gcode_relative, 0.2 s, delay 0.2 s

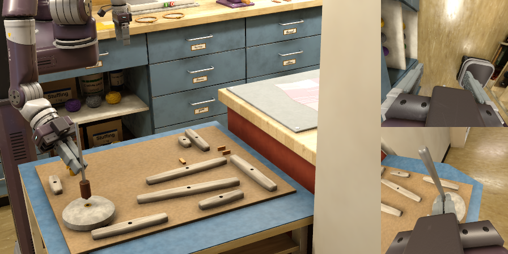R -54 -628 146, 34 -69 -64, -89 -45 1, 7. L 397 503 130, 0 0 -100, 0 -100 0, 94. Base. Camera -249 -1812 737, 35 85 -40, 92 -40 -5

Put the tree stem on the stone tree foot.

T1 G91 G1 X0.3 Y-0.7 Z-4.8 A0.0 B0.0 C0.0 S0.0
